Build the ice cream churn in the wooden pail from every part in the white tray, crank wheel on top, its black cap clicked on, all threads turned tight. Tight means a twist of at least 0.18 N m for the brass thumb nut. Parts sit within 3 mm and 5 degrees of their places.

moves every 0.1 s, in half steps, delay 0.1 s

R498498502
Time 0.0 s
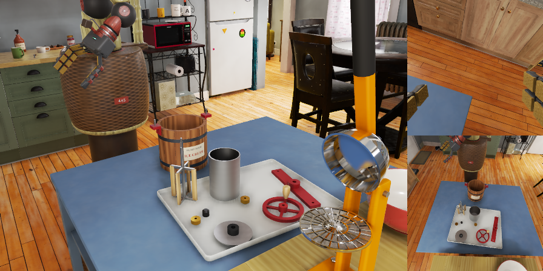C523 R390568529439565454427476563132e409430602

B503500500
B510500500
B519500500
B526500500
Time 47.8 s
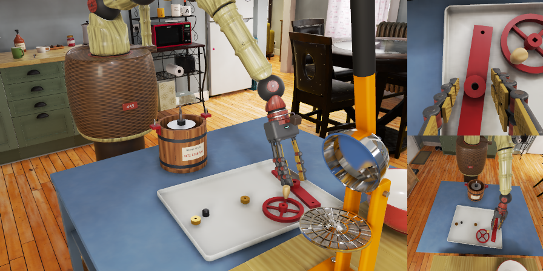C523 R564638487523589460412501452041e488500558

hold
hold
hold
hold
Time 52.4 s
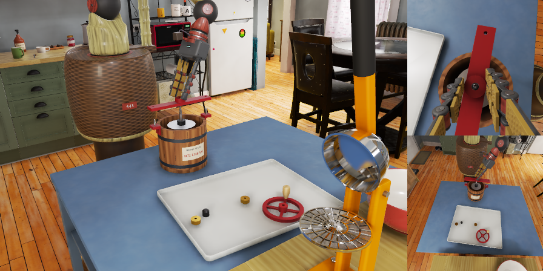C523 R477585538468589468431501572033e456432587

R494518499
R496516499
R496508501
hold
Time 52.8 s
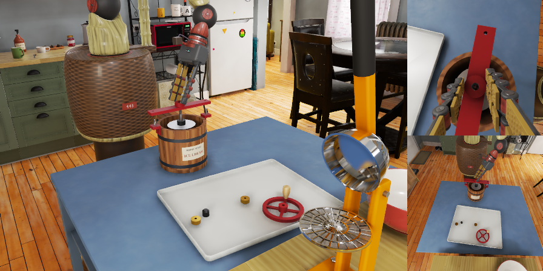C523 R477589538468589467430501571033e458435586

hold
R498504502
R500516502
R502520502
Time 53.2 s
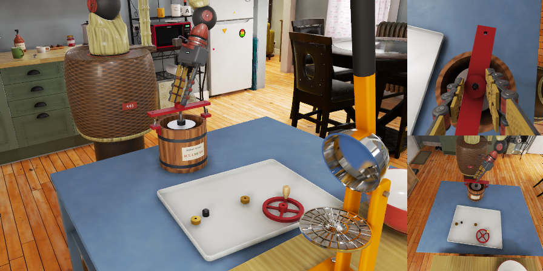C523 R476591538468589467430501571033e459436585

R502518502
R498526502
R498532502502500498500
R496534501
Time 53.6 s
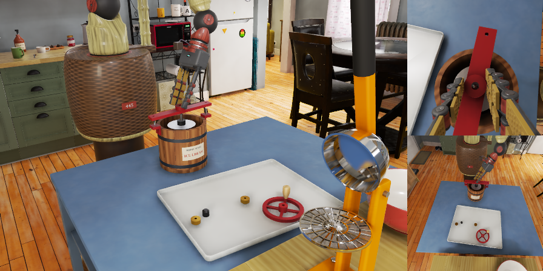C523 R477593538468588466430502571033e461438585

R495536503
hold
R493536503
hold
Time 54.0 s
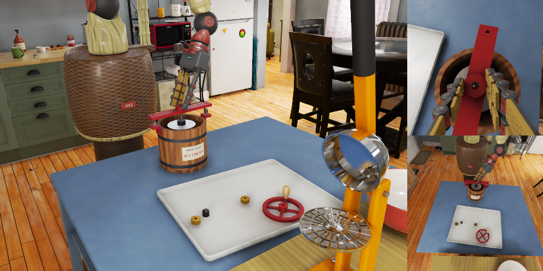C523 R477593538468588465430503572033e462439585

hold
R494522501
R494506501
R494490501
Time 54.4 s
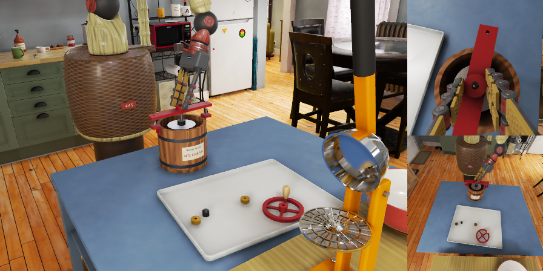C523 R477593538468589466430502572033e461438585

R494474501
R491460504
R492460507
R493474505
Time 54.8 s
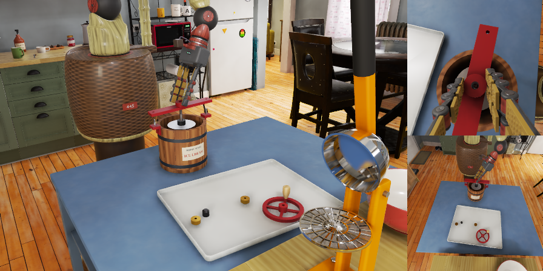C523 R477588538469589467430502571033e457433587

R496490501
hold
hold
hold
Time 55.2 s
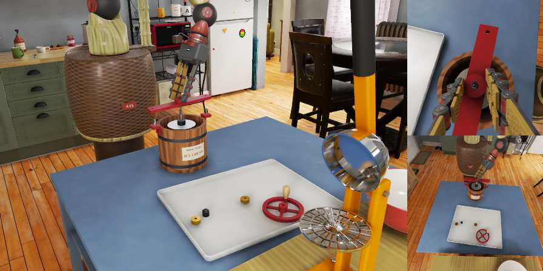C523 R477587538468589467430501572033e457433587

hold
R496496501498498502500
R498500502495496503500
R500506500495496503500
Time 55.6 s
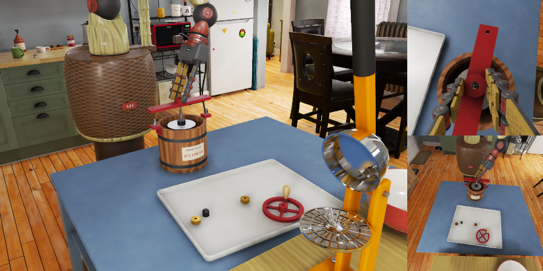C523 R477587538468588466429501571033e458434587

R502508500495496503500
R500514500498496502500
R498518502
R496518501
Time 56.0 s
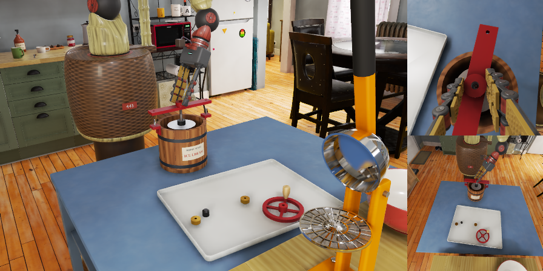C523 R478591538467587463427502569033e461437587

R495516503
R497508504
R498500502
hold
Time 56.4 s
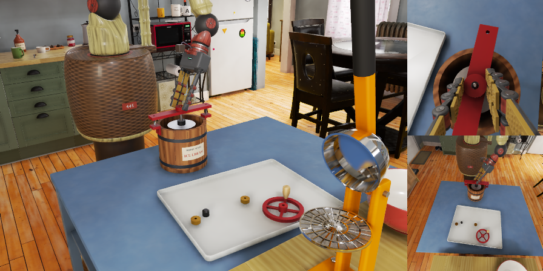C523 R478594538467587463427502569033e462439586

hold
hold
hold
R498496500
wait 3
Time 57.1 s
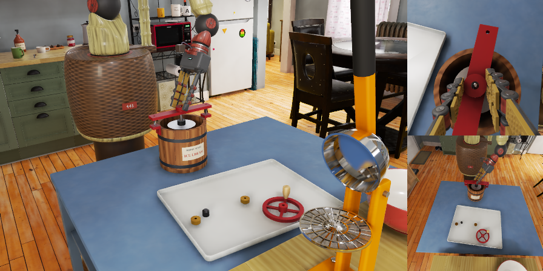C523 R478594538467587463427502569033e462439586

R498500502
R497504504
R497508504
R498508502
hold
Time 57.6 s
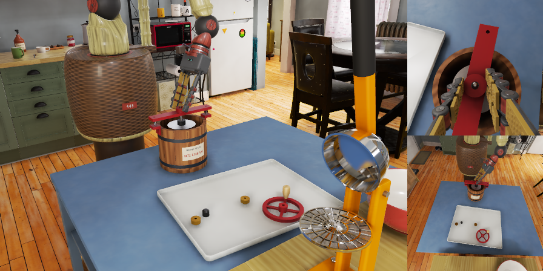C523 R478597538467587463427502569033e464441585

R496498499
hold
hold
R498502502
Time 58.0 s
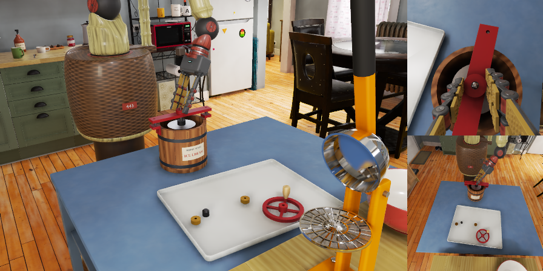C523 R478597538467587463428502569033e464441585

R498510502
R498514502e520518490
R498512502
R498506502
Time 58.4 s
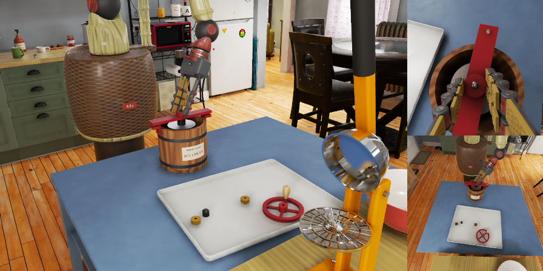C523 R478600538467587463427502569033e466443584

hold
hold
R496498501500500500510
hold
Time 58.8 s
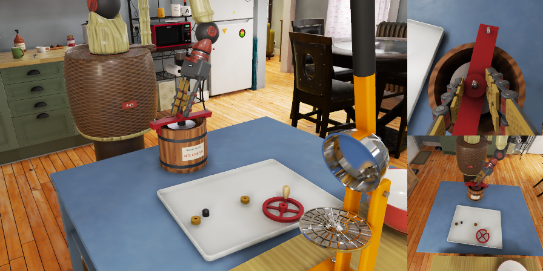C523 R478600538467587463427502569033e466443584

hold
hold
hold
R496498499
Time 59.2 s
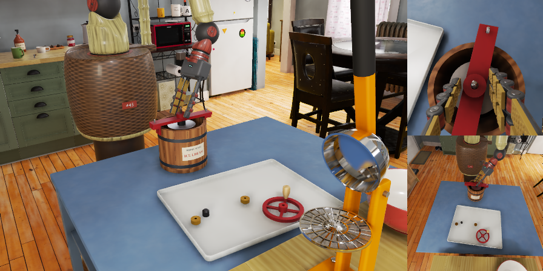C523 R478601538467587463427502569043e466443584

hold
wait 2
R498476502
R498454502
R498438502
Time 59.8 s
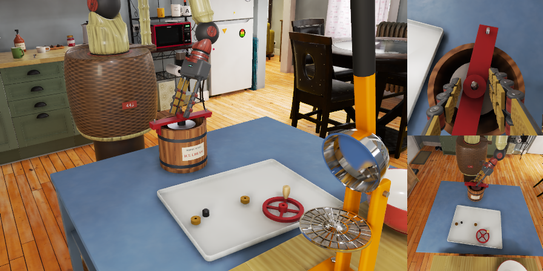C523 R478598538467587463427502569043e464440585

R496434499
R499442485
R503460468500502498500
R508488442503504496500
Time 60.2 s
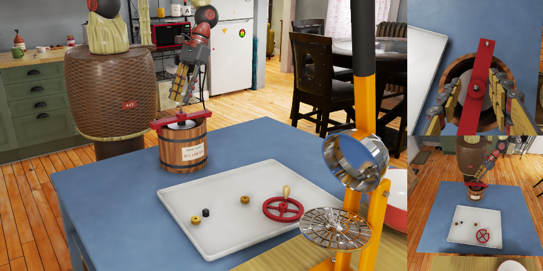C523 R478585536467587463427502569043e457433587

R513508419506504493500
R511526406508506489500
R512532404509508486500
R511536406509508486500
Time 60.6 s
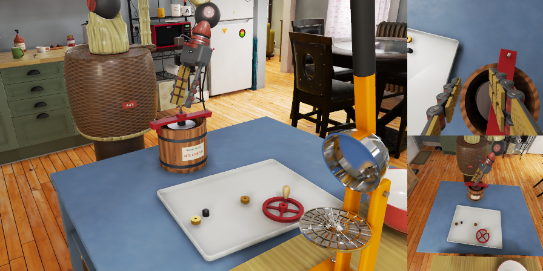C523 R481589518471591469431502572043e457438573

R511538408507506485500
R512540411507506485500
R512544411507508485500
R513546409509508486500
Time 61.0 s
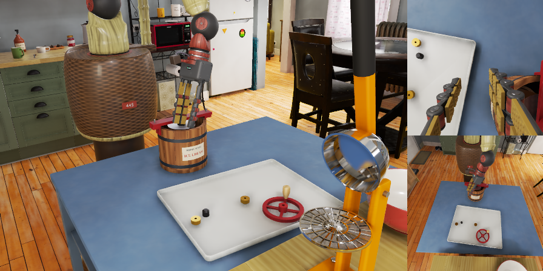C523 R484598498479595478435504576043e456449558

R511550410509508488500
R510550412509508488500
R512552415509508486500
R512552415509508486500
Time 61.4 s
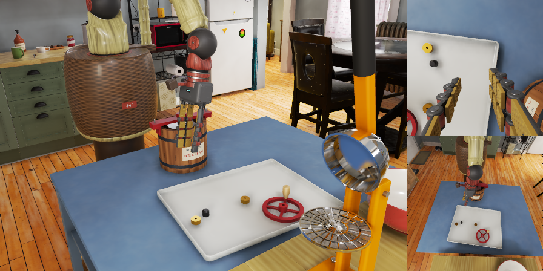C523 R487609478486598487441503580043e455465543

R511554417509508486500
R511558418509508488500
R510560420509508488500
R509562426508506489500
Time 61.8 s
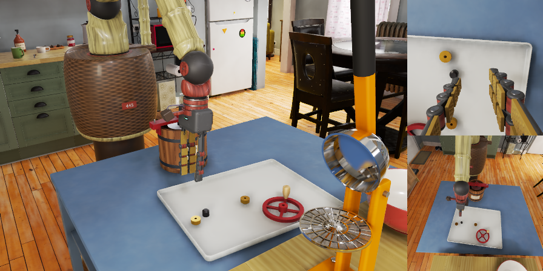C523 R490622460495600495446501584043e452486530

R507558436506506491500
R505546454501504494500
R506530473499502496500
R502512490
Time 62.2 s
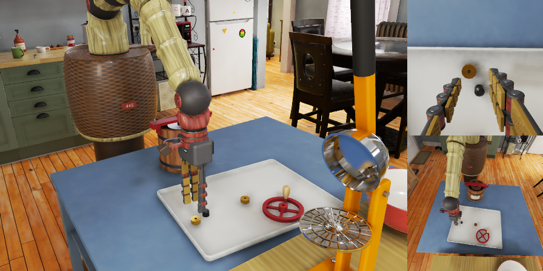C523 R492634446500600500449500586043e450506524

hold
hold
hold
hold
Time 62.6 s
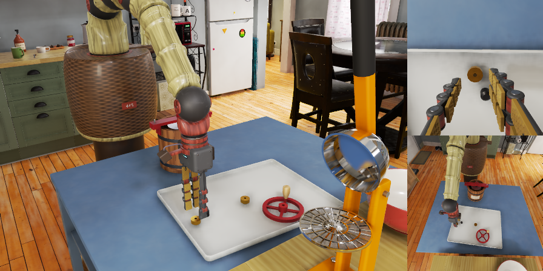C523 R491635446500600500449500586043e450507524

hold
R500496502
hold
R499496504
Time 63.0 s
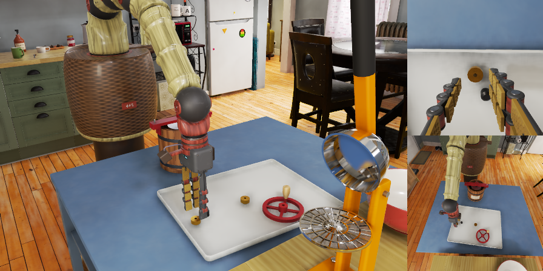C523 R492635446500600500449501586043e450507524

hold
hold
hold
R492510498
R486524497500498500500
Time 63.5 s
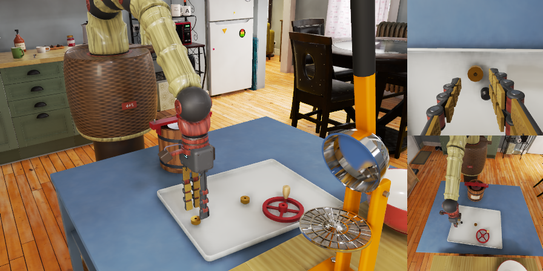C523 R492636445500600499449501586043e450508524

R486530499
R494522499
R497510504
hold
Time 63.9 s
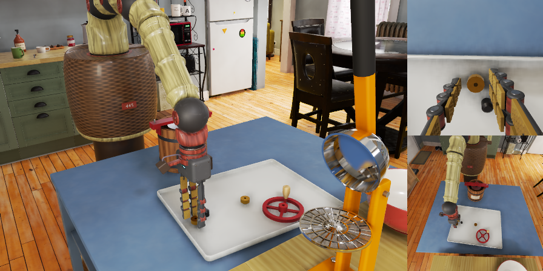C523 R490642445500600500449500586043e450514524

hold
R498496502500500500470
hold
hold
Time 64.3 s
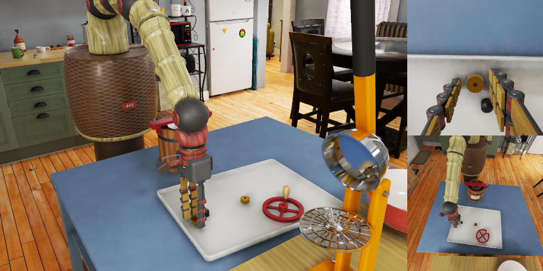C523 R490642445500600500449500586043e450514524

R497496504
hold
hold
hold
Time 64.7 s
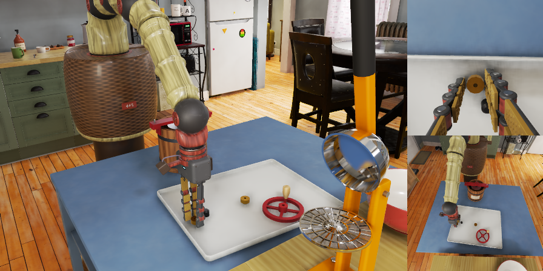C523 R490642445500600500449500586025e450514524

hold
hold
hold
hold
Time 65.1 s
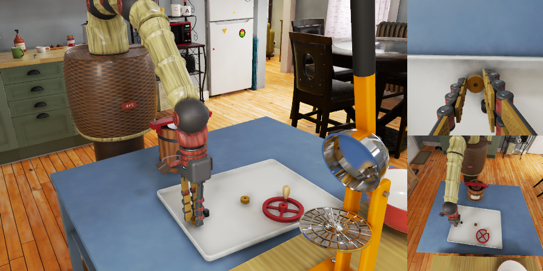C523 R490642445500600500449500586024e450514524

hold
R497476504
R497452504
R497422505498492500500
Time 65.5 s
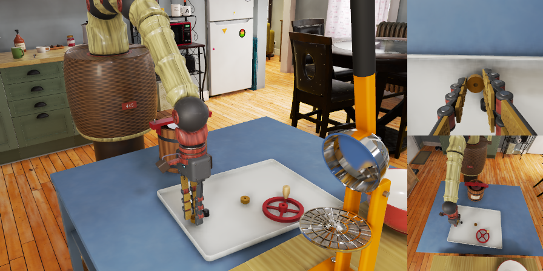C523 R490637445500600500449501586024e449509524

R494408511500484500500
R492396517500476500500
R488398528502470500500
R484400538502468500500
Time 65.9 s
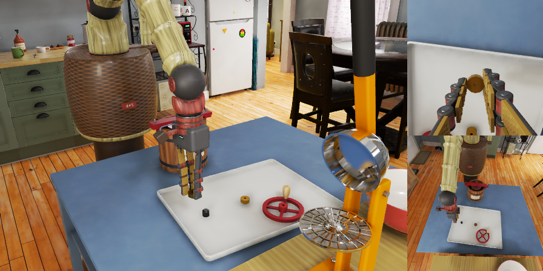C523 R489617448501600499435502576024e448488527

R478406547502468500500
R473414560502466502500
R469424569502466502500
R465436579502466500500
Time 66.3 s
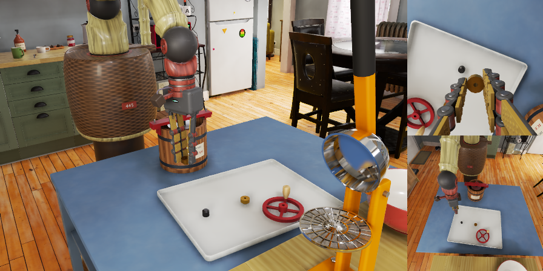C523 R484599460501600498418501558024e444465536

R462446584502466500500
R459458590502466502500
R458468593502466502500
R458476595504468501500
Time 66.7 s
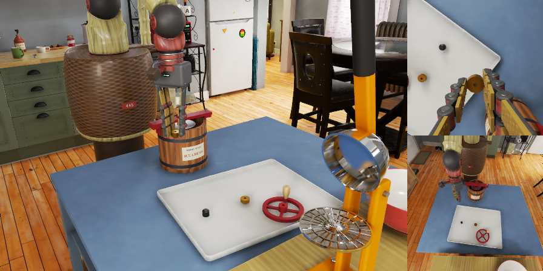C523 R475590479500600498407501536024e439447547

R458480595504468501500
R457486597502466500500
R455490597502466500500
R455492597502468500500
